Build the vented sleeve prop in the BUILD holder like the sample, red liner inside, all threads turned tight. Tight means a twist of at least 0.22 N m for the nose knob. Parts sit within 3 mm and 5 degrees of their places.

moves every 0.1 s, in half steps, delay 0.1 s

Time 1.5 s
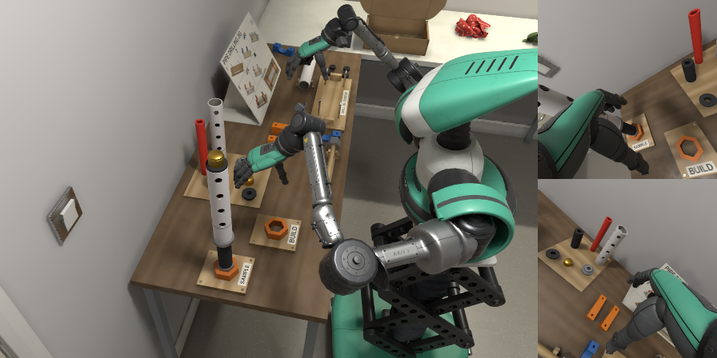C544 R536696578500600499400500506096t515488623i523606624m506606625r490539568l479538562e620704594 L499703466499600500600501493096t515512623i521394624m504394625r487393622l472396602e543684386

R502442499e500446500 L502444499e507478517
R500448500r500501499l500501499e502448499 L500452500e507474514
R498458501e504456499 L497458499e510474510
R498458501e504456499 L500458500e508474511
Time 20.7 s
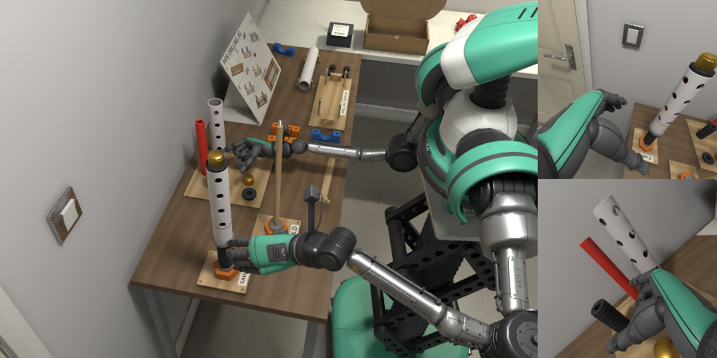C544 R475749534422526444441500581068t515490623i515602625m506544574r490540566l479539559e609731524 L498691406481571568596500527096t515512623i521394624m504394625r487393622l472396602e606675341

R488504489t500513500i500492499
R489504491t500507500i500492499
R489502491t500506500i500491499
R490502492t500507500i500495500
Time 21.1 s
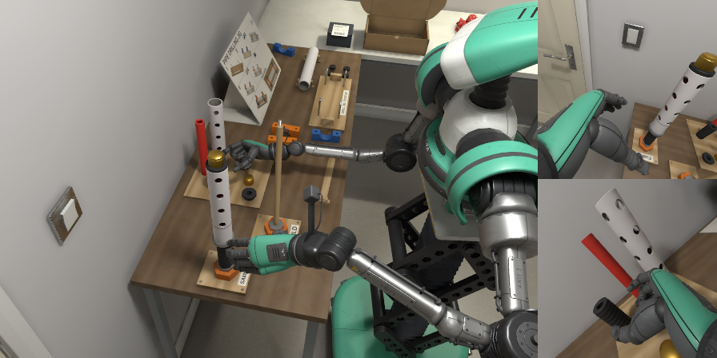C544 R473750532422526443441500581043t515509624i515588625m506544574r490540566l479539559e607730524 L498691406481571568596500527096t515512623i521394624m504394625r487393622l472396602e606675341

R489502491t500502500
R489504491t500502500i500495500
R489504491t501509499i501487499m500500498r500501498l500501498
R489502491t500502500i500497500m501500500r500500501l500501500
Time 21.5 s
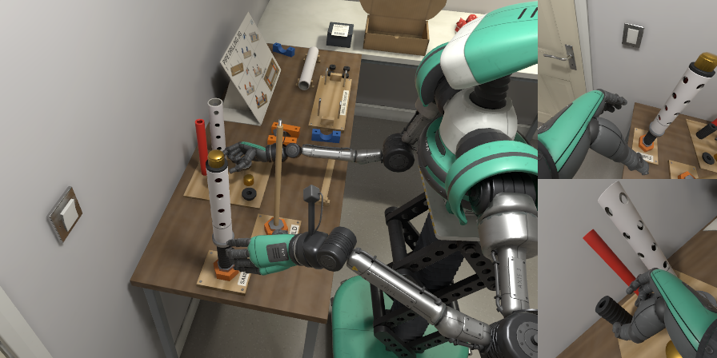C544 R471751530422526444441500581035t515513624i515582625m506544574r490540566l479539559e605730523 L498691406481571568596500527096t515512623i521394624m504394625r487393622l472396602e606675341

R489502491t500497500i499504500r500500501l500500501
R489504491498500501500m500500501
R490504492
R490504492
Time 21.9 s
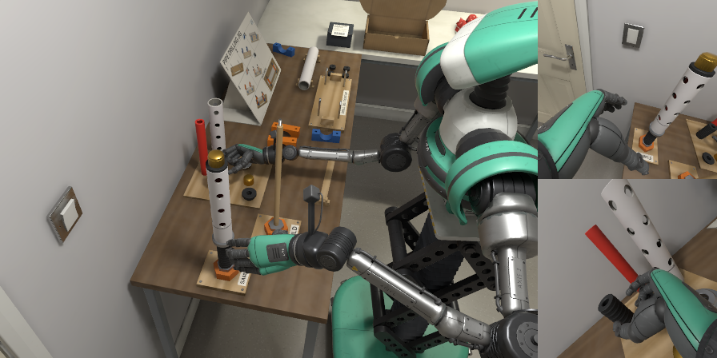C544 R468751528422526443441500581034t515513624i515580625m507544574r490540566l479539560e603729523 L498691406481571568596500527096t515512623i521394624m504394625r487393622l472396602e606675341

R487502492
R489504491
R490504492
R490502492
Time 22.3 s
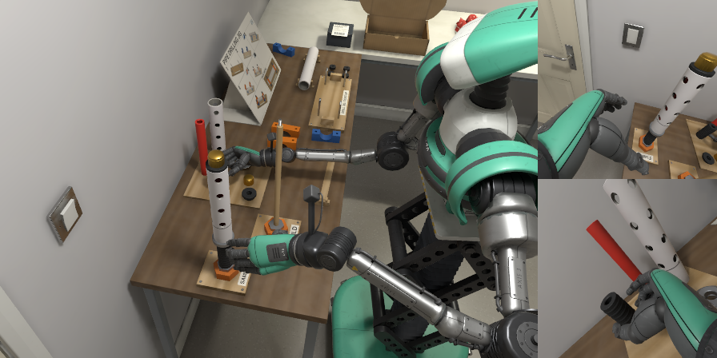C544 R466752527422525443441500581035t515512624i515581625m506544574r490540566l479539560e600728523 L498691406481571568596500527096t515512623i521394624m504394625r487393622l472396602e606675341

R487502492
R489504491
R490504492
hold
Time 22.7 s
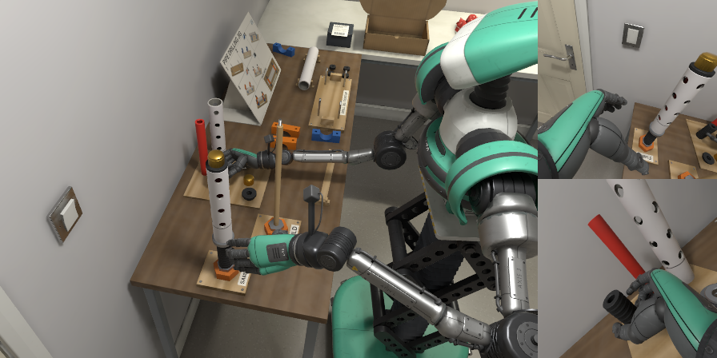C544 R464753525422525443441500581035t515512624i515581625m506544574r490540566l479539560e598727523 L498691406481571568596500527096t515512623i521394624m504394625r487393622l472396602e606675341

hold
R500500500
hold
Rt500504500i500497500
R500500500t500506500i500495500
Ri500495500
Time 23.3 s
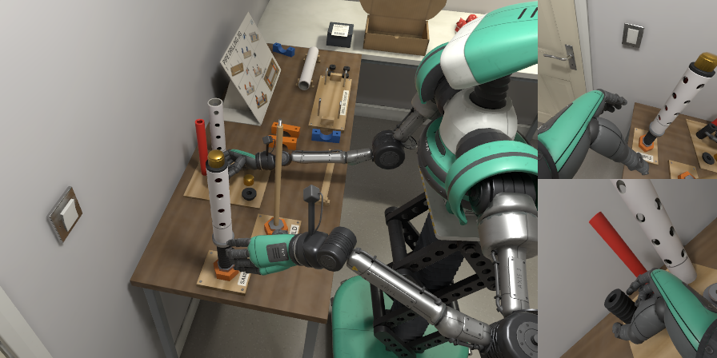C544 R463753524422525443441500581035t515513624i515581625m506544574r490540566l479539560e597727523 L498691406481571568596500527096t515512623i521394624m504394625r487393622l472396602e606675341

Rt500504500i500495500
R500500500t500503500i500496500
Rt500503500i500495500
Rt500503500i500496500
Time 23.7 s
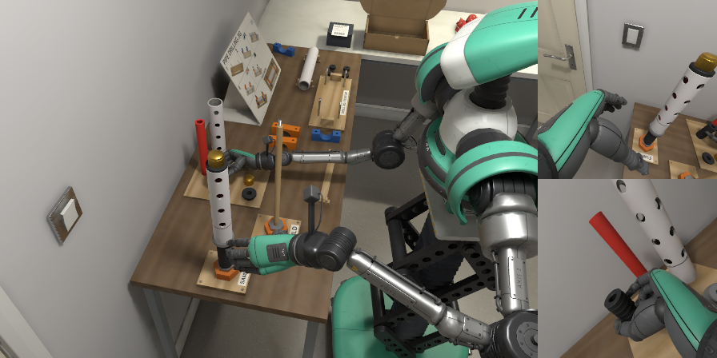C544 R463753524422525443441500581026t515519624i515575625m506544574r490540566l479539560e597727523 L498691406481571568596500527096t515512623i521394624m504394625r487393622l472396602e606675341

Rt500503500i500496500
Rt500504500i500496500
Rt500501500i500501500
Rt500506499i501493499m500500499r500500499l500500499
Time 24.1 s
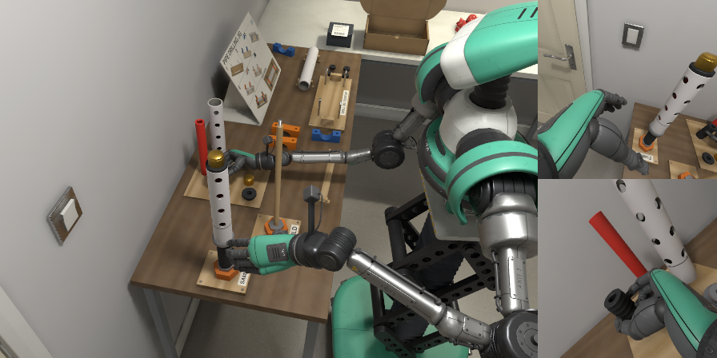C544 R463754524422525443441500581021t515521624i515572625m506544574r490540566l479539560e597727523 L498691406481571568596500527096t515512623i521394624m504394625r487393622l472396602e606675341

Rt501514497i502485497m500500497r500500497l501500497
Rt502520495i503478494
Rt502520495m500500497r500500497l501501497
R500496500t502522494i503479494m500500497r500500497l501500497
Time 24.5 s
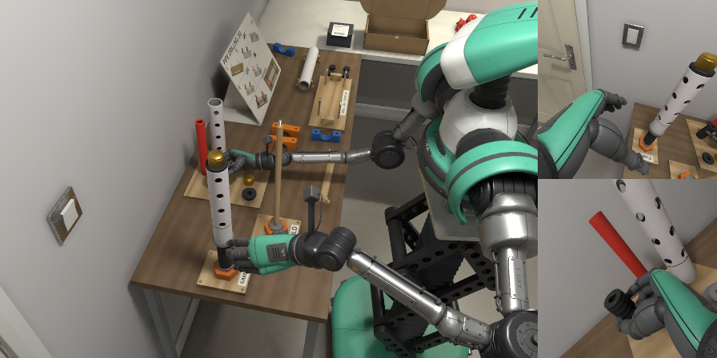C544 R463754524422525443441500581019t515523624i516569625m506544571r490540563l479539557e597727523 L498691406481571568596500527096t515512623i521394624m504394625r487393622l472396602e606675341

R500476497500498500500i502480494m500500497r500500497
R502456499m500500497r500500497l500500498e506502477
R505444497496494505500m500500497r500500497l500500498e512504504
R511440495493490507500e518506536
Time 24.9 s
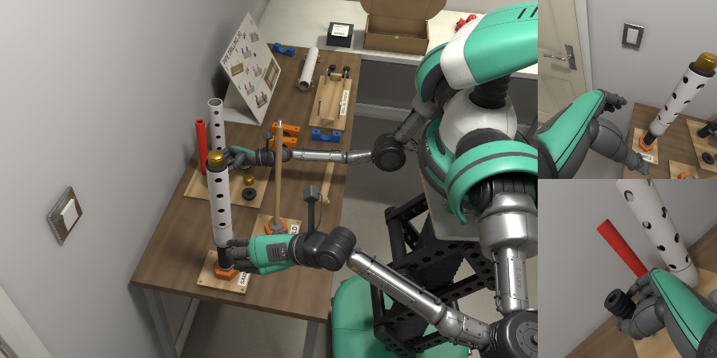C544 R463748524422525442441500580019t515523624i515569625m506544567r490540560l479539554e597727521 L498691406481571568596500527096t515512623i521394624m504394625r487393622l472396602e606675341

R523420484491484511500m500500497r500501498l500501498e528510537
R534398476491482511500e536512526
R541382469492482510500e536510531
R545376466496484508500m500501498r499501499l500501499e532506549
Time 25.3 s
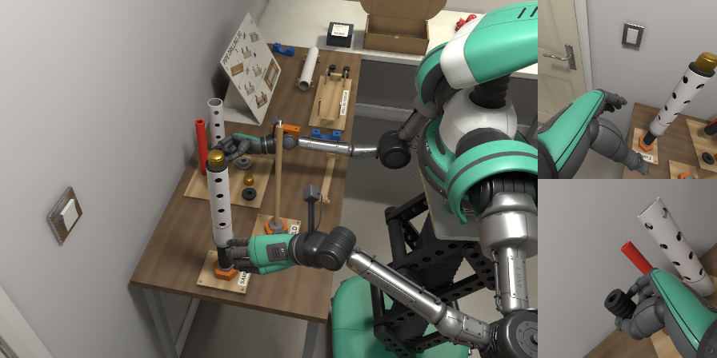C544 R468731520427516433432500574019t515523624i514569625m506544564r490541558l479540552e603729525 L498691406481571568596500527096t515512623i521394624m504394625r487393622l472396602e606675341

R545374464496484505500e524500562
R546376465496484505500e514492569
R546376465498484504500r500501499l500501499e503490557
R545374464500484503500e490486546
